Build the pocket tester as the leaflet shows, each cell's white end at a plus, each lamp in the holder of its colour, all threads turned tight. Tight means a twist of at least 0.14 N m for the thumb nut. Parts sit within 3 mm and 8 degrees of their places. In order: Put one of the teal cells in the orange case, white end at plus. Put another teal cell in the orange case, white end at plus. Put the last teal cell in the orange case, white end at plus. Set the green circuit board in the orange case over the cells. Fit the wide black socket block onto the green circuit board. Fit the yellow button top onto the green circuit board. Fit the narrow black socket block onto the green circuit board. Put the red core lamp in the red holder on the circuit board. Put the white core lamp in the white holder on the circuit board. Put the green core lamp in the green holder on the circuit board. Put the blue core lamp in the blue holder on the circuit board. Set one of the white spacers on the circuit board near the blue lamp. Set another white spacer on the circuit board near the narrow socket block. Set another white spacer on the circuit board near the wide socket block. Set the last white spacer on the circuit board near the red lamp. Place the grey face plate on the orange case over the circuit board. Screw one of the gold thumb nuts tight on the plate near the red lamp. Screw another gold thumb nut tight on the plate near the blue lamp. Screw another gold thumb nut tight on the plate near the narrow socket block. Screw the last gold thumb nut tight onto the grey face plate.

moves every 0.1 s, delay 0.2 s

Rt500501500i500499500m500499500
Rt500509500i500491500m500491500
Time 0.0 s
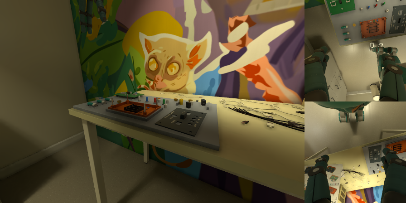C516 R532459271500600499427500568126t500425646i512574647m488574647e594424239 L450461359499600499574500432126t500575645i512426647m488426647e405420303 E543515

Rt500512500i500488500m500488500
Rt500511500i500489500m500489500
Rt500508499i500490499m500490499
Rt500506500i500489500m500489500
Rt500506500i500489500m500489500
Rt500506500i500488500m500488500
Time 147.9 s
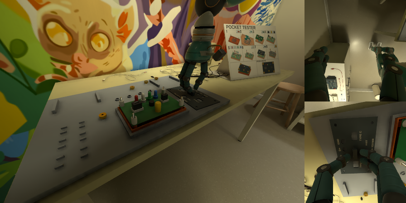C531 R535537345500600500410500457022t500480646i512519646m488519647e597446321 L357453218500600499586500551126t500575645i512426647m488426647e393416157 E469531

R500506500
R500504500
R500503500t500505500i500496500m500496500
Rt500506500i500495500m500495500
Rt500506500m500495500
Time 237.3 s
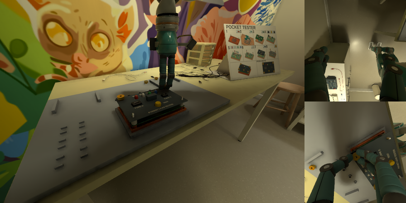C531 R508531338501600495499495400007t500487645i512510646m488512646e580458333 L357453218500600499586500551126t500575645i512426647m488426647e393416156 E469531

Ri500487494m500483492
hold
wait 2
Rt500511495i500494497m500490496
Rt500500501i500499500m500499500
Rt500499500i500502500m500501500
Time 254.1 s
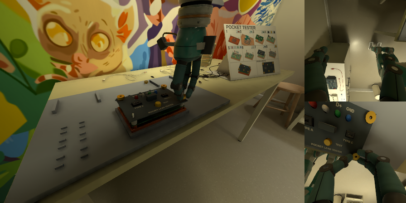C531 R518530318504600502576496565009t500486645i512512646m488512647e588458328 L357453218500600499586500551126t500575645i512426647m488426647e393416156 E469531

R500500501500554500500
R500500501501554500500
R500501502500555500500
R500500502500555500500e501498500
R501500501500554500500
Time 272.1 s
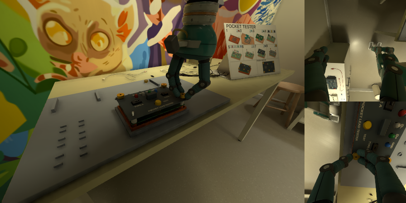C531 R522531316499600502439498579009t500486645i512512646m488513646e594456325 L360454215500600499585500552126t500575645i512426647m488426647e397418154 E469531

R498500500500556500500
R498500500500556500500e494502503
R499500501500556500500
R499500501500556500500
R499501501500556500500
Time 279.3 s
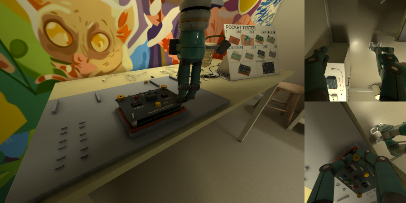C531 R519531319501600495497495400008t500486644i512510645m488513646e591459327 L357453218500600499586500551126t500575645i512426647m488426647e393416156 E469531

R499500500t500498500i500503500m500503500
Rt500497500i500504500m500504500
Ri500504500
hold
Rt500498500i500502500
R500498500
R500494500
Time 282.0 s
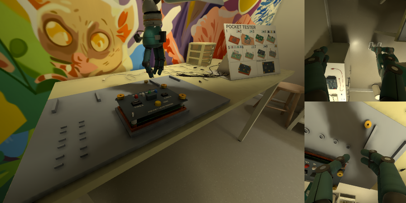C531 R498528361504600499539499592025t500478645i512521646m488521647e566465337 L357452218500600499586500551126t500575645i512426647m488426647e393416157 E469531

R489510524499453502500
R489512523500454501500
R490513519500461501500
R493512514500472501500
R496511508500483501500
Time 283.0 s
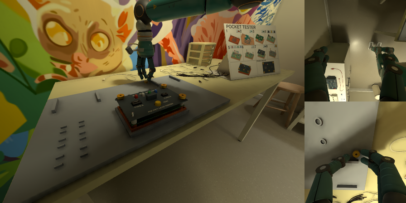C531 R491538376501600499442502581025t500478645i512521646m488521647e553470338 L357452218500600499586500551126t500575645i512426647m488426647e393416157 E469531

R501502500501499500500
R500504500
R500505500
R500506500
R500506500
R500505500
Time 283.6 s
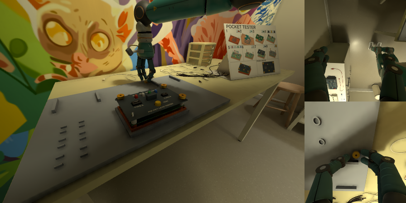C531 R491539376501600500441501581025t500478645i512521646m488521647e554471338 L357452218500600499586500551126t500575645i512426647m488426647e393416157 E469531

R500503500
R500502500t500504500i500496500m500496500
Rt500505500m500495500
Ri500495500m500495500
Rt500505500i500495500m500495500
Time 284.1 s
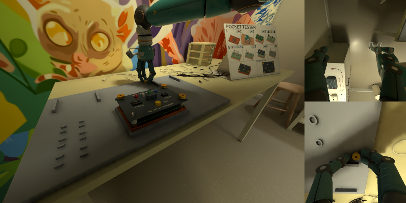C531 R491541376501600500441501581024t500479645i512520646m488520647e553472338 L357452218500600499586500551126t500575645i512426647m488426647e393416157 E469531

Rt500505500i500495500m500495500
Ri500495500m500494500
Rt500499500i500495500m500494500
Rt500499500i500501500m500493500
Rt500505498i500497499m500496498
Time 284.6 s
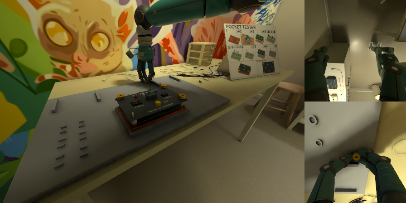C531 R491541376501600500441501581011t500486646i512514647m488515647e553472338 L357452218500600499586500551126t500575645i512426647m488426647e393416157 E469531

Rt500511496i500495498m500495497
Rt500513495i500491497m500493496
R500499500t500508497i500494498m500495498
R500496500
R500491498500499501500m500494498
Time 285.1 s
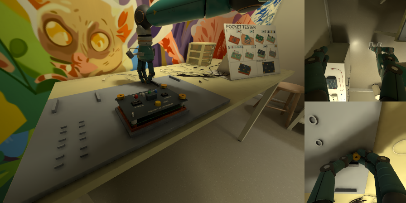C531 R491541376501600500441501581009t500487645i512513647m488513647e553472338 L357452218500600499586500551126t500575645i512426647m488426647e393416157 E469531

R499486494500497501500
R499481484500493500500
R499477471500488500500
R499477458500484500500
R498481449499480500500t500508497i500493497m500493497
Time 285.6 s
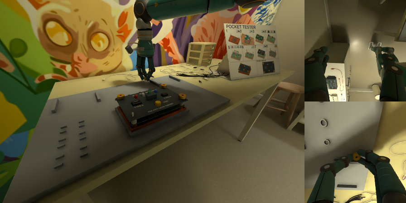C531 R491534371500600500435500576009t500487645i512513647m488513647e558468338 L357452218501600499586500551126t500575645i512426647m488426647e393416157 E469531

R498485446499478500500t500509497i500492497m500492497
R498488444499477501500t500510496i500491496
R498491443499477501500
R498494443499477500500e499496500
R498496444499477500500i500492497e493497501
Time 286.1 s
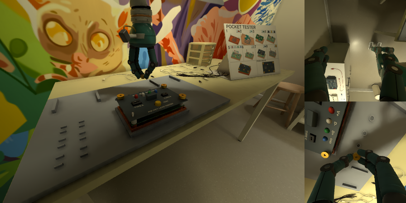C531 R490525345499600500413499549008t500487645i512513647m488513647e564464337 L357452218501600499586500551126t500575645i512426647m488426647e393416157 E469531

R497498444499478500500
R498501444499478500500
R498502448500479501500
R498504460500484501500
R499505473499490500500
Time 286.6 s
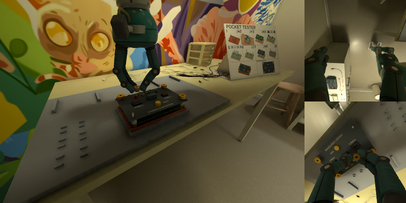C531 R489524311499600499400499503008t500487645i512512646m488513647e558466338 L357453218501600499586500551126t500575645i512426647m488426647e393416157 E469531

R499505485499494500500
R499505493499497500500
R500503497
hold
hold
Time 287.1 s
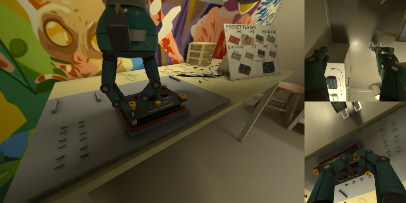C531 R488526300498600499401498488008t500487645i512512646m488513647e554468338 L357453218500600499586500551126t500575645i512426647m488426647e393416157 E469531

R500502500500500501500
R500504500501500501500
R500505500
R500504500
R500504500
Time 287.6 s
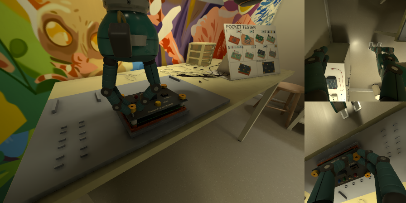C531 R488528300497600499401497488008t500487645i512512646m488513647e554469338 L357452218500600499586500551126t500575645i512426647m488426647e393416157 E469531

R500504500
R500504500
R500503500
hold
R500500500
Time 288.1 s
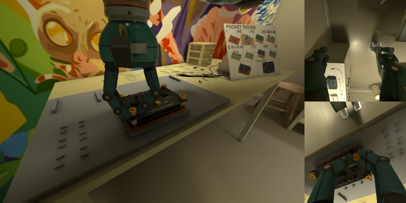C531 R488530300497600499401497488008t500487645i512512646m488513647e554471338 L357453218500600499586500551126t500575645i512426647m488426647e393416157 E469531

hold
hold
R500500499500524500500
R500501499500549500500
R499501499500557500500
R499500499501558500500e494505500
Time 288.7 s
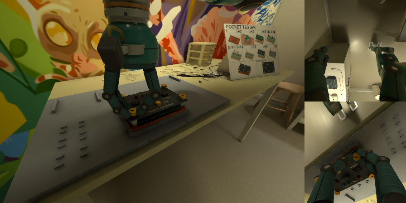C531 R488530300497600500403497524008t500487645i512512646m488513647e554472338 L357453218500600499586500551126t500575645i512426647m488426647e393416157 E469531

R499500499501558500500
R499501499500558500500
R498501500500559500500
R499501500500559500500
R499501500501558500500
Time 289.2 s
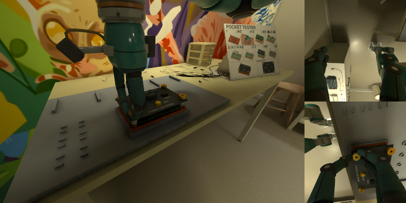C531 R487530299501600503479497598008t500487645i512512646m488513647e550476337 L357452218500600499586500551126t500575645i512426647m488426647e393416157 E469531

R499501501501558500500
R499500501500558500500e497496501
R499501501500558500500e498491502
R500501502500558500500
R500500502500558500500
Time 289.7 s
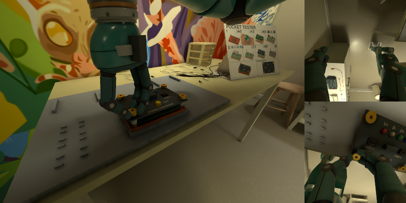C531 R487530300504600502570495571008t500487645i512512646m488513647e548478337 L357452218500600499586500551126t500575645i512426647m488426647e393416157 E469531

R500501502500558500500
R501501501501558500500
R501500501501558500500e504499500
R501501501500558500500e506491502
R501501501500559500500
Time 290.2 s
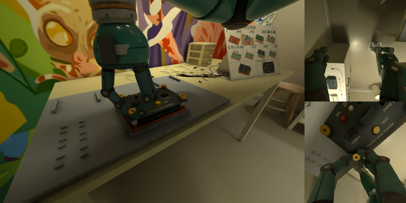C531 R487530300505600498591495458008t500487645i512512646m488513647e549480336 L357453218500600499586500551126t500575645i512426647m488426647e393416157 E469531

R502500501500559500500
R502501501500558500500
R502501500500558500500e506505499
R502501500500558500500
R502501499500554500500t500508497i500495498m500494498
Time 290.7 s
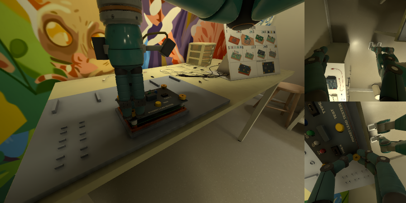C531 R487530301502600495514495401008t500487645i512512646m488513647e552481336 L357453218501600499586500551126t500575645i512426647m488426647e393416157 E469531

R501500499500533500500t500503499i500498499m500498499
R500500500500511500500t500499500i500501500m500501500
R500500500500502500500t500498500i500502500m500502500
Rt500497500i500503500m500503500
Rt500496500i500504500m500504500
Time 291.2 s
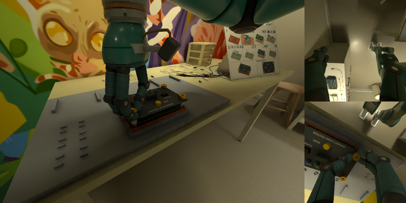C531 R488530301499600496452496412011t500486645i512514646m488514647e554483335 L357452218500600499586500551126t500575645i512426647m488426647e393416157 E469531

Rt500495500i500505500m500505500
Rm500503500
Ri500502500
hold
R500500500500496500500
R499499500500475500500
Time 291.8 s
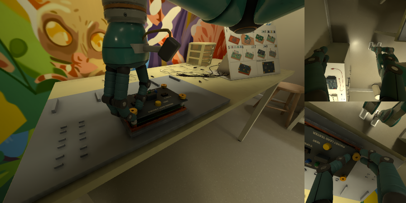C531 R488530301499600496452496412022t500480645i512519646m488519647e554483335 L357452218500600499586500551126t500575645i512426647m488426647e393416157 E469531

R499499500500453500500
R499499500500444500500
R498499500500442500500
R498499499500441500500
R499500499500441500500e493490502
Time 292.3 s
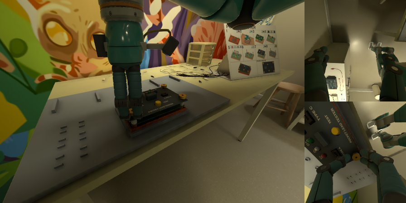C531 R487529301502600496531495405022t500480645i512519646m488519647e552480336 L357452218500600499586500551126t500575645i512426647m488426647e393416157 E469531

R499500499500441500500
R499500499500441500500
R500500499500442500500
R500499499500442500500
R500500499500441500500
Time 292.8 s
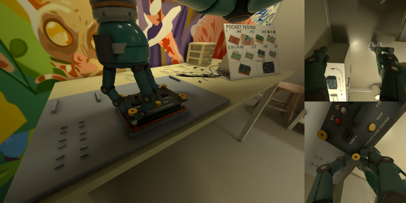C531 R487529300505600499599495487022t500480645i512519646m488519647e549476337 L357453218500600499586500551126t500575645i512426647m488426647e393416157 E469531

R500500498499441500500
R501499499499442500500
R502500499500442500500
R501500499500441500500e502490502
R501499500500441500500
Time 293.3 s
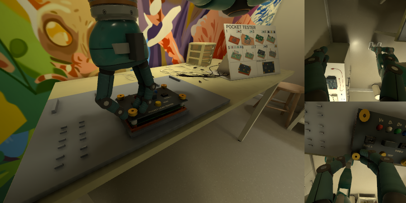C531 R487529300504600503555496583022t500480645i512519646m488519647e548473338 L357453218500600499586500551126t500575645i512426647m488426647e393416157 E469531

R501499500499442500500
R501500500499442500500
R501500500500441500500
R501500501500441500500
R501500501499441500500
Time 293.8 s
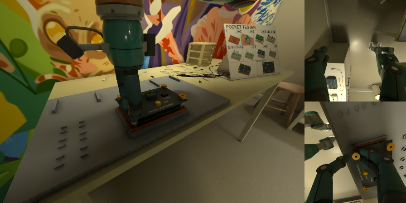C531 R487529299500600503459497591022t500480645i512519646m488519647e550470338 L357453218500600499586500551126t500575645i512426647m488426647e393416157 E469531

R501501501499441500500t500504500i500496500m500495500e504491500
R501501502500442500500t500505500m500494500
R500500502500446500500t500505500i500496500
R500500500500466500500t500505500i500495500m500494500
R500500500500488500500t500501500m500494500
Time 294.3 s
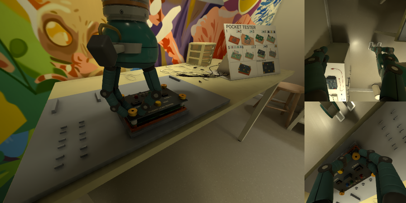C531 R488529300498600499400498494014t500484646i512516646m488515647e553465338 L357452218500600499586500551126t500575645i512426647m488426647e393416157 E469531

Ri500495500m500499500
Rt500503498i500499499m500497498
R500501500500505500500t500508497i500496498m500494497
R500501499500525500500t500510497i500496498m500493497
R500500499500547500500t500509497i500495498
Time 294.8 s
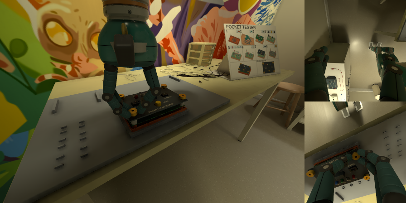C531 R488529300498600499401498484011t500485645i512513647m488513647e553465339 L357452218500600499586500551126t500575645i512426647m488426647e393416157 E469531

R500500499500556500500t500508497
R499500499500558500500t500508497i500494498m500492497e496504500
R499500499500559500500t500510496
R499500499501559500500t500511496i500493498m500491497
R499500499501559500500
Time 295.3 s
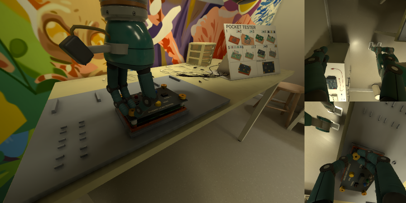C531 R488529300499600502427498569009t500486645i512513646m488512647e552468338 L357452218500600499586500551126t500575645i512426647m488426647e393416157 E469531

R498500500500559500500i500493497
R498500501500559500500t500510496m500490496e495505499
R499500501500559500500
R499500501501559500500
R499501501501558500500
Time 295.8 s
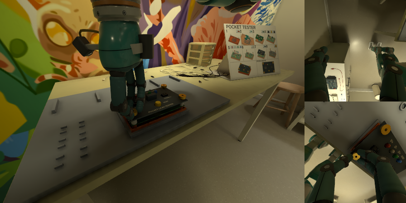C531 R487529300503600503531497595009t500486645i512512646m488512647e549472338 L357452218500600499586500551126t500575645i512426647m488426647e393416157 E469531

R500500501500558500500
R500500501500559500500e501505499
R500501502501559500500
R500500502501559500500
R501500501500558500500
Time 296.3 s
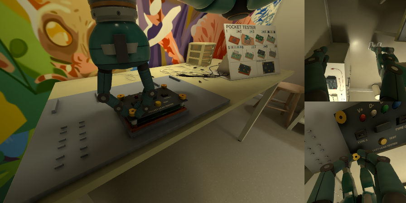C531 R487530300505600500600495503009t500486645i512512646m488512647e548476337 L357453218501600499586500551126t500575645i512426647m488426647e393416157 E469531

R501500501500558500500e505504499
R501501501500559500500
R502500501500559500500
R502500500500559500500
R502501500500558500500
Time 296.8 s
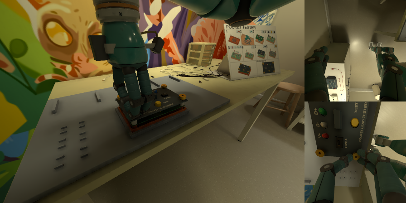C531 R487530301503600496556495417009t500486645i512512646m488512647e551479336 L357453218500600499586500551126t500575645i512426647m488426647e393416157 E469531

R501500500500558500500
R501500500500555499500t500508497i500495499m500493498e503505499
R501500499500534499500t500503499i500498499m500498499
R500500500500512500500t500499500i500501500m500501500
R500500500t500498500i500502500m500502500
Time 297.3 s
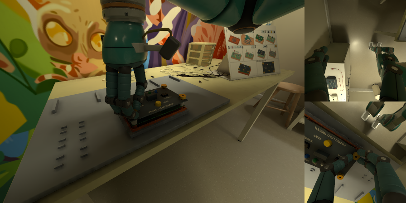C531 R488530301500600496454497411010t500486646i512513646m488513647e553483335 L357453218501600499586500551126t500575645i512426647m488426647e393416157 E469531

Rt500497500i500503500m500503500
Rt500496500i500504500m500504500
Rt500496500i500506500m500505500
Ri500504500
Ri500501500
hold
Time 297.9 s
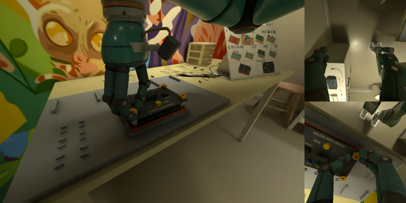C531 R488530301500600496452496412019t500481646i512518646m488517647e554483335 L357452218500600499586500551126t500575645i512426647m488426647e393416157 E469531

R500500500500496500500
R499499500500475500500
R499499500500453500500
R499499500500443500500
R499499500500441500500
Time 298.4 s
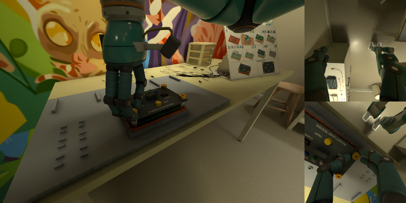C531 R487529301500600496477496403022t500480646i512519646m488520647e553483335 L357452218500600499586500551126t500575645i512426647m488426647e393416157 E469531

R498500500500441500500
R499500499500442500500
R499500499500442500500
R499500499500441500500e495490502
R500500499500441500500
